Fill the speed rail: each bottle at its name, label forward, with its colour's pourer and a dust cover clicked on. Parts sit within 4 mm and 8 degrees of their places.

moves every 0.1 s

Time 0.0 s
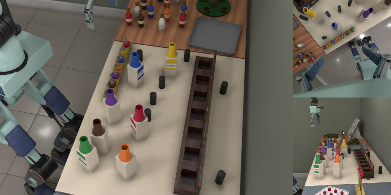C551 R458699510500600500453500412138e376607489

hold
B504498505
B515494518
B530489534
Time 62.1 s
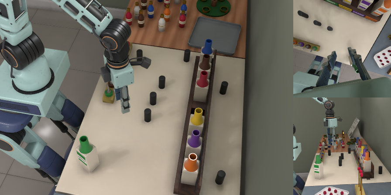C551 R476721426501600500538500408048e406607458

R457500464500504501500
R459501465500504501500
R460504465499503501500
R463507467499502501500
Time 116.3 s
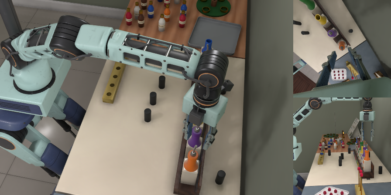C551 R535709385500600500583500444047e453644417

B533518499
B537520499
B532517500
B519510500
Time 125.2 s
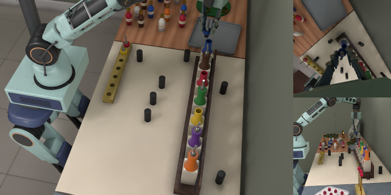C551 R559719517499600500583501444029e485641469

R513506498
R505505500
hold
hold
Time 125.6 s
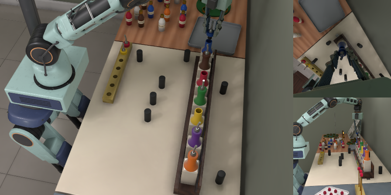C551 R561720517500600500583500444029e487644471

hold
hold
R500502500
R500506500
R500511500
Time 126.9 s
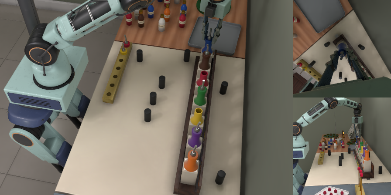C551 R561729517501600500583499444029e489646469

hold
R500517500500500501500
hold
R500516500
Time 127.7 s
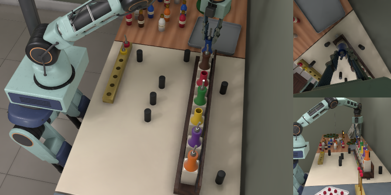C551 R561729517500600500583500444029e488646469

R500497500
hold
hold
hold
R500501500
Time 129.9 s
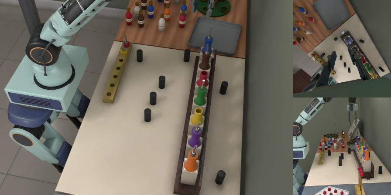C551 R548699523500600500583500444047e476631471

R452497519
R451503520
R453510520
R455515519
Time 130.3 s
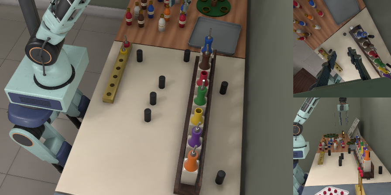C551 R527700531501600500583499444047e464622470

R456520518
R457523518
R459527518
R460530517
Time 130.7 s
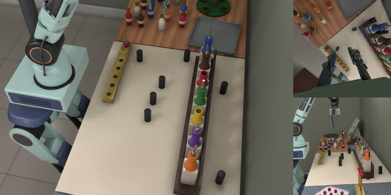C551 R508710539500600500583500444048e456617472

R463532515e497499505
R464534515
R465536515
R465537514
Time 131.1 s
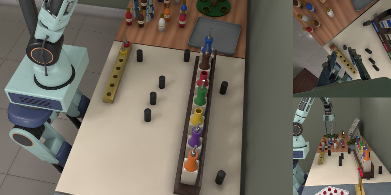C551 R492725546500600500583500444048e455617476

R467537513
R470537513
R474536511
R479533508
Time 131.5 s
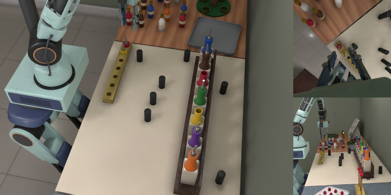C551 R479742551500600500583500444047e459620483

R488524505
R494515503
R498507501
hold
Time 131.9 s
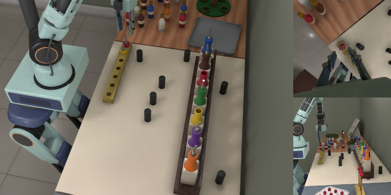C551 R475749553500600500583500444047e461622487

hold
hold
hold
R500505500
R501511500
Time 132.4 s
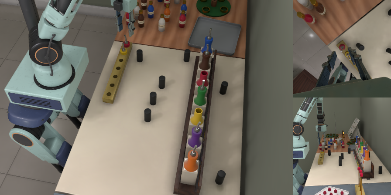C551 R475750553500600500583500444047e462622488

R501519500
R500525500e515513510
R499529500
R500528500500500500500
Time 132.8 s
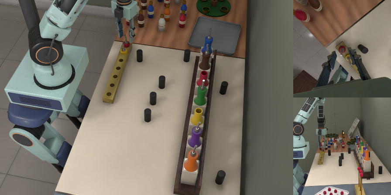C551 R475760553500600500583500444047e467627492

R500522500
R500514500500500500460
R500507500500500500460
R501503500500500500460
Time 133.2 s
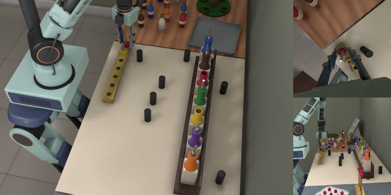C551 R475767552500600500583500444042e470631496

R500501501500500500460
R500500500500500500469
hold
R500500500
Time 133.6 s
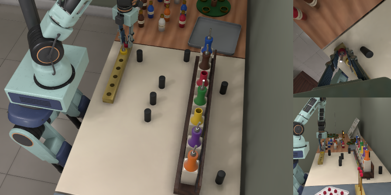C551 R476767553499600500583500444029e470631496

hold
hold
R500494500
R500486500
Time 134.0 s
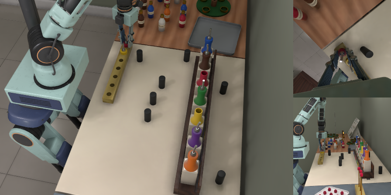C551 R476767553500600500583500444029e470630495

R501478499
R504472496
R512470487500501500500
R521473478
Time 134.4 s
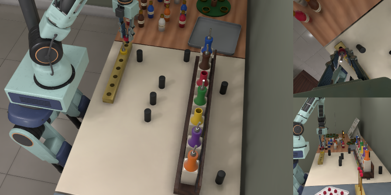C551 R478755550500600500583500444029e465625488

R529475470500502500500
R534477465500503500500
R535478463500503500500
R536479463499503500500
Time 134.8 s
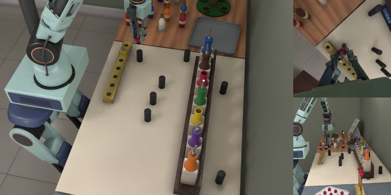C551 R492745536500600501580501441029e460619475

R536481463499504500500
R536482462499505500500e496498477
R536482462500505500500
R536482463500504500500
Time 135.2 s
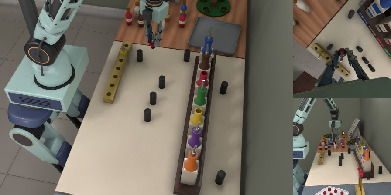C551 R507737519499600501576501435029e458618464

R536481462499504499500
R536482463499505499500
R536482463500505500500
R537482462500504500500
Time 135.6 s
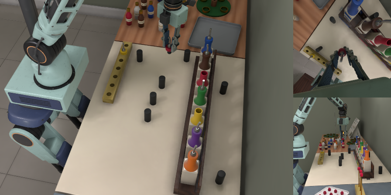C551 R523728503499600501572501430029e458619458

R536482462499504499500
R536483462499504499500
R536485462500504500500
R537486461500503500500e516514484
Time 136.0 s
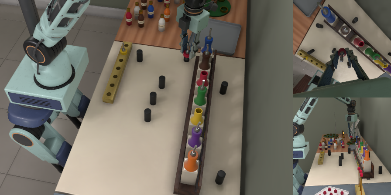C551 R539721486499600500568501426029e463623452

R534491465499502499500e517515486
R529497470499502499500
R519503481
R510507490
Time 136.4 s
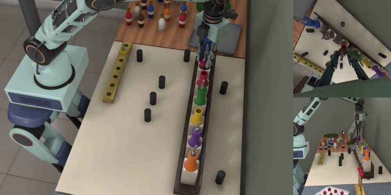C551 R551719473499600500566501424029e469629447

R504506497
hold
hold
hold
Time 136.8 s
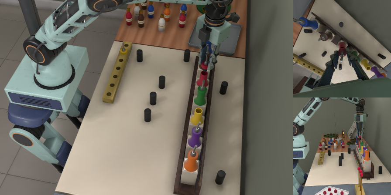C551 R552720472500600500566500425029e470630447

hold
R499502500
R499505500
R499510499
R500514500
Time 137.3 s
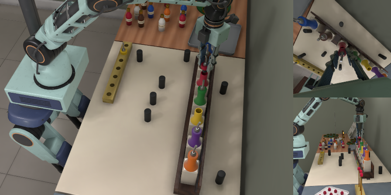C551 R551723472500600500566500425029e470630447

R500516500
R500517500
R500516500
R500514500
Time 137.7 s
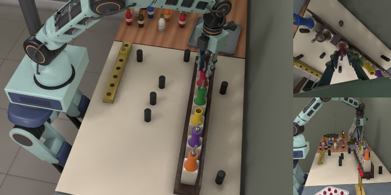C551 R551729472500600500566500424029e472632446

R500513500
R500515500
hold
hold
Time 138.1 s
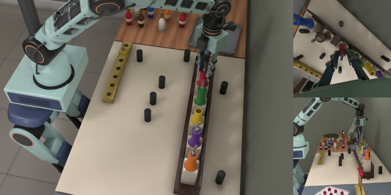C551 R551729472501600500566500425029e473632446

R499510500
R499505500
R499501500
R500497500
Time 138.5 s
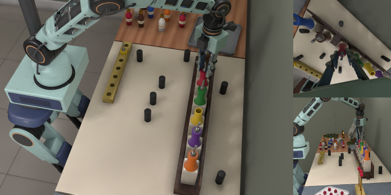C551 R551729472500600500566500425029e472632446

hold
R500497500
hold
hold
R500501500
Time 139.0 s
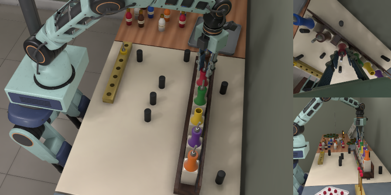C551 R551729472500600500566500425029e472631446

R500503500500500500518
hold
R500500500
R500499500
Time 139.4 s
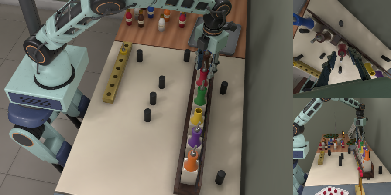C551 R551729472500600500566500425047e472632446

hold
hold
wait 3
R500494500
R500485500
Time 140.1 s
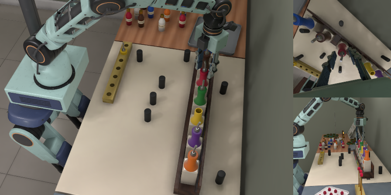C551 R551728472500600500566500425047e472631446

R500472500
R499461501
R496453503
R492449507e486488506
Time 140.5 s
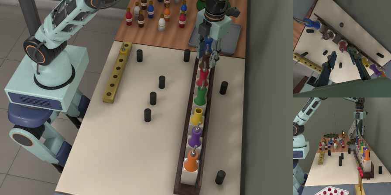C551 R551712473500600500566500425047e468627449

R484457513
R477469519
R468485528
R463499533
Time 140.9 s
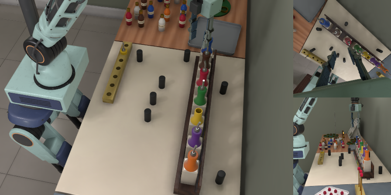C551 R541699481500600500566500424047e458620453

R460511535
R460517534
R460521534
R462522533
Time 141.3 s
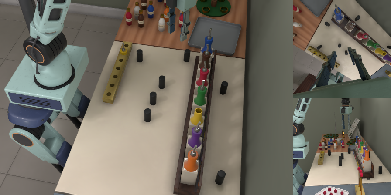C551 R524705496501600500565499424047e447613459

R463524532
R462526532
R463526532e493497508
R463527532
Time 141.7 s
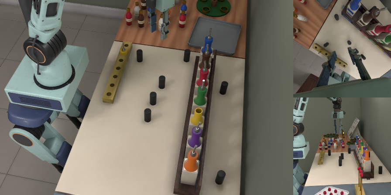C551 R508716510500600500565500424047e441611465

R464527531
R463527531
R464528531
R465528531
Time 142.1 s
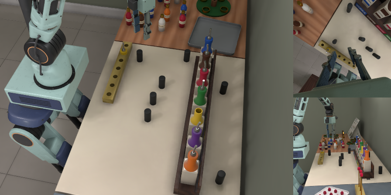C551 R492728524501600500566499424047e442611469

R465530531500500501500
R465531530
R470531526
R475529521
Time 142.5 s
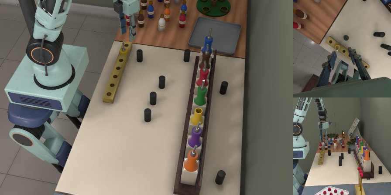C551 R477742537500600499566499425047e450614477

R485523513
R492516506
R498508502
hold
